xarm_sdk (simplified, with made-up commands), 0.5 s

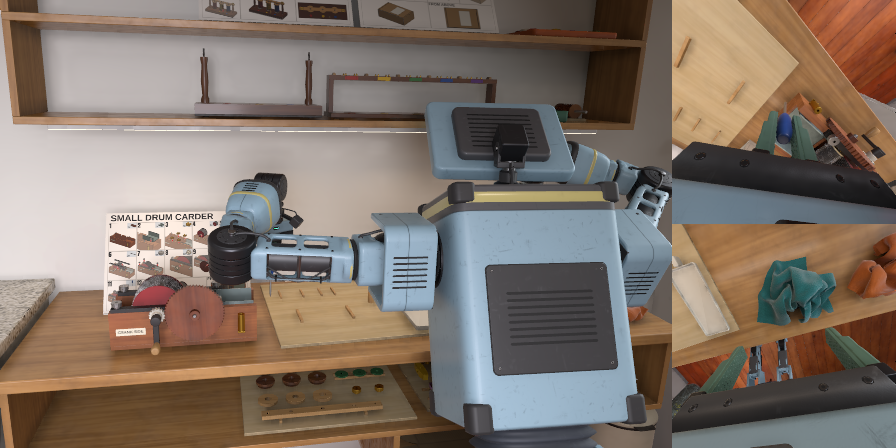R 381 -204 280, 0 0 -100, 0 -100 0, 110. L 360 498 198, 1 0 -100, -56 83 -1, 19. Base. Camera -1038 548 654, 96 -15 -24, -15 -99 2
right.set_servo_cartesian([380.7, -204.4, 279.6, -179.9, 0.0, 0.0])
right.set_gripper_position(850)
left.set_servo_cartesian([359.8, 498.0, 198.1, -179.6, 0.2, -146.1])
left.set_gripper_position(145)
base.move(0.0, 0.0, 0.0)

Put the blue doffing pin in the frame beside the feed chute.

left.set_servo_cartesian([327.3, 572.6, 189.6, -179.9, 0.2, -146.0])
left.set_gripper_position(2)
base.move(-0.1, 0.0, 0.0)
